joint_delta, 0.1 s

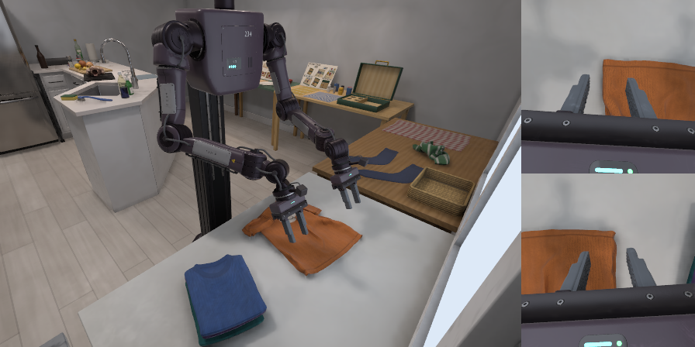R joints 11 16 -29 84 -2 -59 39, 581 -160 130, 52 -5 -85, -8 -100 0, 46. L joints 16 6 -23 74 -3 -55 22, 619 116 130, 53 -5 -85, -9 -100 0, 46. Torso joints 915. Base. Camera 901 -661 691, -60 62 -51, 71 71 2

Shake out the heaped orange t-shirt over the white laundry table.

R500500501501499499500500 L502503497500496499507500 T498 B500500500
